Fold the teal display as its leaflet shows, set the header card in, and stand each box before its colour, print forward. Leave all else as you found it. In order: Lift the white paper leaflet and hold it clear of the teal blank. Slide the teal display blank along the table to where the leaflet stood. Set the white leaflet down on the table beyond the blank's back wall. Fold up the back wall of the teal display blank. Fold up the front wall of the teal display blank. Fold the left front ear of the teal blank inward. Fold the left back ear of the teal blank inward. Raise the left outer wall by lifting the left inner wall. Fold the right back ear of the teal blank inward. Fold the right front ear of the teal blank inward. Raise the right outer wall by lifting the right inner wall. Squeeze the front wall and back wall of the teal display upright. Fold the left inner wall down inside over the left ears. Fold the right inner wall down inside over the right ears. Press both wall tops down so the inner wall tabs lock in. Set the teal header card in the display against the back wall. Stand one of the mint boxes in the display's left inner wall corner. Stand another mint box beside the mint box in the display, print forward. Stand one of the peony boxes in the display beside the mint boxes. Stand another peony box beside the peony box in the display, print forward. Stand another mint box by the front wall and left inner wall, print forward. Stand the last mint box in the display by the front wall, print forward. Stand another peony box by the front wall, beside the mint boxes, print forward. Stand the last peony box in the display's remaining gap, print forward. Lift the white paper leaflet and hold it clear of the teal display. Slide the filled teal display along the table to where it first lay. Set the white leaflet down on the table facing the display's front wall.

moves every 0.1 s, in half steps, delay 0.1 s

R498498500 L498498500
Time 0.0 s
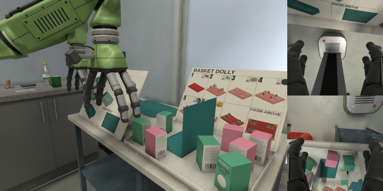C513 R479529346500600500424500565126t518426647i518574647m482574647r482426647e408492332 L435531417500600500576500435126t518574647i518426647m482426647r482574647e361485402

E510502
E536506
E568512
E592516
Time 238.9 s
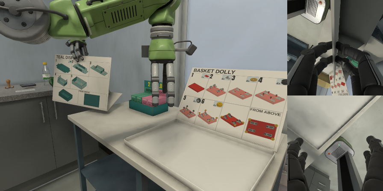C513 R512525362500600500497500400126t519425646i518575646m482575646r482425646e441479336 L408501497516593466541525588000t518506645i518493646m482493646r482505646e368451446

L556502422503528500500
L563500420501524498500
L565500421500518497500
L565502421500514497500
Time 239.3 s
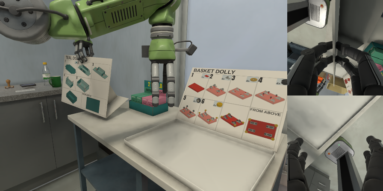C513 R512525362500600500497500400126t519425646i518575646m482575646r482425646e441479336 L421502480509593466559523578000t518506645i518493646m482493646r482505646e373453437

L565500421501512498500
L565500421500510500500
L563500423500506500500
L563502423498504499500
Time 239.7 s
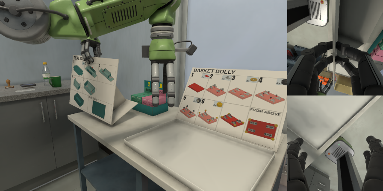C513 R512525362500600500497500400126t519425646i518575646m482575646r482425646e441479336 L436503463506594465565522572000t518506645i518493646m482493646r482505646e378457430

L560502427
L554500435500502497500e526514479
L541500449e522508484
L532500461
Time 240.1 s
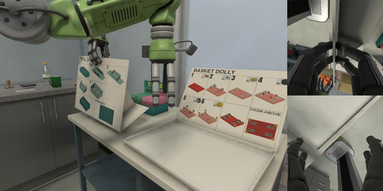C513 R513525362500600500498500400126t519425646i518575646m482575646r482425646e441479336 L449504447506594465567522571000t518506645i518493646m482493646r482505646e384460425

L520498473
L511496486
L502498494500500500500
hold
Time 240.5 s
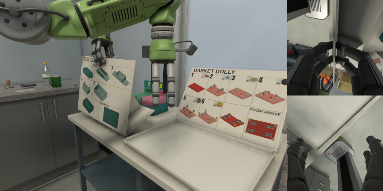C513 R512525362500600500497500400126t519425646i518575646m482575646r482425646e442479336 L454504442506593465567522571000t518506645i518493646m482493646r482505646e386461424

hold
hold
hold
L494496501
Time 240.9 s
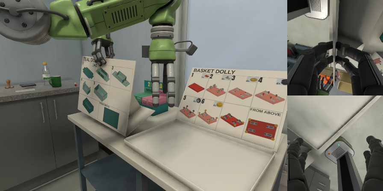C513 R512525362500600500497500400126t519425646i518575646m482575646r482425646e442479336 L454504442506593465567522571000t518506645i518493646m482493646r482505646e386461424

L493498502
hold
hold
hold
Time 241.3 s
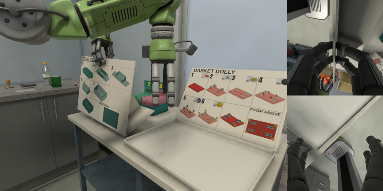C513 R512525362500600500497500400126t519425646i518575646m482575646r482425646e442479336 L453504443506593465567522571000t518506645i518493646m482493646r482505646e386461424

L496498499501502498500
L494502498500504497500
L491506498497506498500
L492512501497508498500
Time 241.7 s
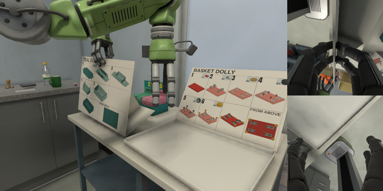C513 R512525362500600500497500400126t519425646i518575646m482575646r482425646e442479336 L453505443507593464569522570000t518506645i518493646m482493646r482505646e385462424

L493516502497508498500
L503518510496504499500
L512518517496500502500
L519516522498498503500
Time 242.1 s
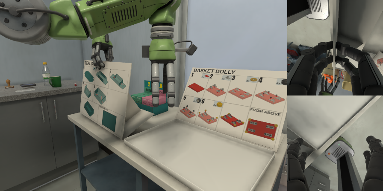C513 R512525362500600500497500400126t519425646i518575646m482575646r482425646e442479336 L453509444505592461572524566000t518506645i518493646m482493646r482505646e387463426

L522512524498496503500
L520514523500496503500t501478486i499528485m499532480r499471482
L522514521500496503500
L522516521500496503500
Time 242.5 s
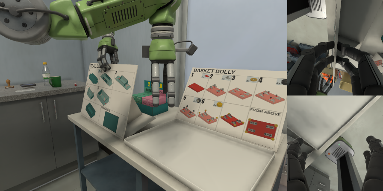C513 R513525362500600500497500400126t519425646i518575646m482575646r482425646e442479336 L459511449504591459570527567000t519506645i518493646m482493646r482506646e394462432

L519518522500496503500
L517518520502496504500
L517518518501496506500
L513516512
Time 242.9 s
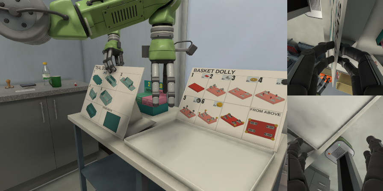C513 R512525362500600500497500400126t519425646i518575646m482575646r482425646e441479336 L464514454503591459567529568000t519506645i518493646m482494646r482506646e400459436

L508514509500498503500i499527485m499530482
L504510505
L500506503
hold
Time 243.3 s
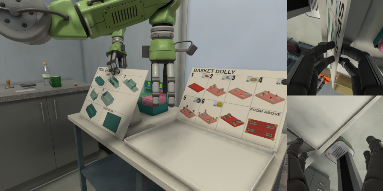C513 R512525362500600500497500400126t519425646i518575646m482575646r482425646e441479336 L467516457501591458565531569000t519506646i518493646m482494646r482507647e403458438

hold
Lt500482490i499521490m499523488r499476487
L497502498500500500500t500494497i500508497m500508496r500491496
Lt500501500i500499500m500499500r500501500
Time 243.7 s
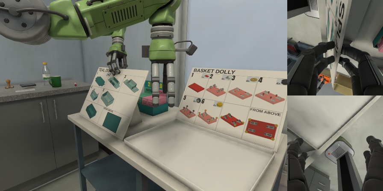C513 R512525362500600500497500400126t519425646i518575646m482575646r482425646e441479336 L467517456501591458565531569000t519507646i518494646m482494646r482507647e403458438

hold
L496500499t500501499i500498500m500498500r500501499
Lt500501499i500498500m500498500r500501499
Lt500505500i500493500m500494500r500506500
Lt500512501i500487500m500488501r500513500
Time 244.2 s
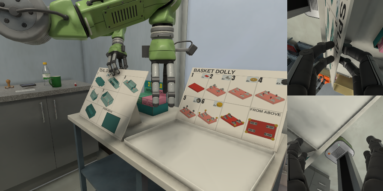C513 R512525362500600500497500400126t519425646i518575646m482575646r482425646e441479336 L467517456501591458565531569005t519511646i518489646m482490646r482511647e402458438

Lt500516501i500484500m500484501r500516500
Lt500518500i500483500m500482500r500517499
Lt500517500i500482500m500482500r500517500
Lt500517500i500482500m500481500r500518500
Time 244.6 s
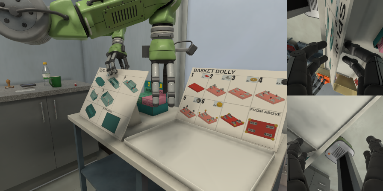C513 R512525362500600500497500400126t519425646i518575646m482575646r482425646e441479336 L467517456501591458565531569047t519532647i518470647m482470647r482530646e402458438

Lt500517500i500482500m500481500r500518500
Lt500516500i500483500m500483500r500517500
Lt500510500
hold
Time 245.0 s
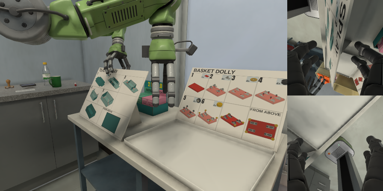C513 R512525362500600500497500400126t519425646i518575646m482575646r482425646e441479336 L467517456501591458565531569087t519552647i518449647m482449647r482551647e402458438

hold
hold
Lm500499500
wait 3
L497494500
L504480505
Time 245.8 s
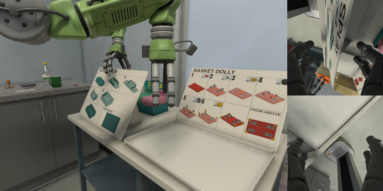C513 R512525362500600500497500400126t519425646i518575646m482575646r482425646e441479336 L467517457501591458565531569090t519553647i518447647m482447647r482552647e403458438

L510462513
L514452518
L507450520503498500500e514468515
L487448530508494499500e497484510
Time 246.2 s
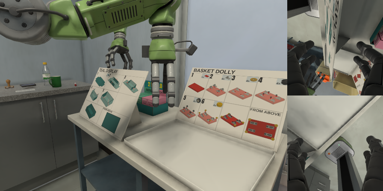C513 R513525362500600500497500400126t519425646i518575646m482575646r482425646e441479336 L470508460502591459565531570090t519553647i518447647m482447647r482552647e406451441

L464450541513492500500
L441454551518488499500
L425462556523486500500
L415472559523486500500
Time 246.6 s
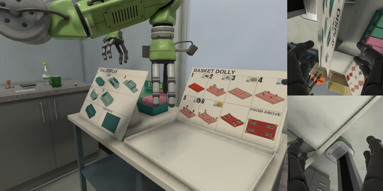C513 R512525362500600500497500400126t519425646i518575646m482575646r482425646e441479336 L459498472506596472559520579090t519553647i518447647m482447647r482552647e397451441

L411484558523486500500
Re503502502 L409494557521486498500e440514490
L409500557521484498500e441520488
L408502556521484498500e444528488
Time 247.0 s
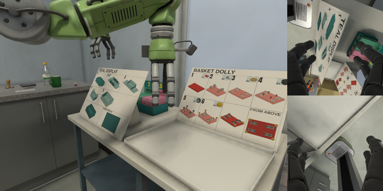C513 R512525362500600500497500400126t519425646i518575646m482575646r482425646e442479336 L440496485510599489549505587090t519553647i518447647m482447647r482552647e383455438

Re500496500 L408504556522484497500e445532486
L409502554522486497500
L413502552521486496500
L429502541515488496500
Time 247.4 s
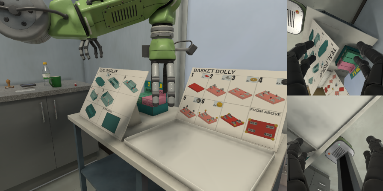C513 R512525362500600500497500400126t519425646i518575646m482575646r482425646e441479336 L421497498514599506539488592090t519553647i518447647m482447647r482552647e371462434

L446502532512492497500
L466500522508494499500
L479500512506496499500
L489500504
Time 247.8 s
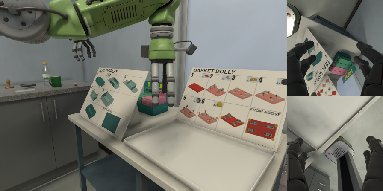C513 R512525362500600500497500400126t519425646i518575646m482575646r482425646e442479336 L412497503516598514534481592090t519553647i518447647m482447647r482552647e366465433

hold
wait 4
L500500497
hold
hold
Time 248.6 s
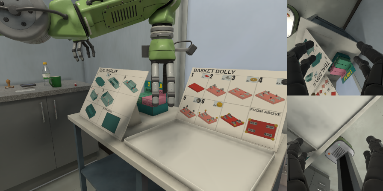C513 R512525362500600500497500400126t519425646i518575646m482575646r482425646e442479336 L412497503516598514534481592090t519553647i518447647m482447647r482552647e366466433

hold
hold
hold
hold
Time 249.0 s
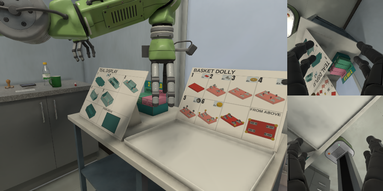C513 R512525362500600500497500400126t519425646i518575646m482575646r482425646e442479336 L412497503516598514534481592090t519553647i518447647m482447647r482552647e366466433

hold
hold
hold
hold
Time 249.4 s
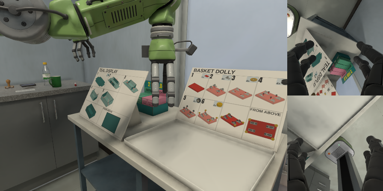C513 R512525362500600500497500400126t519425646i518575646m482575646r482425646e442479336 L412497503516598514534481592090t519553647i518447647m482447647r482552647e366466433

done
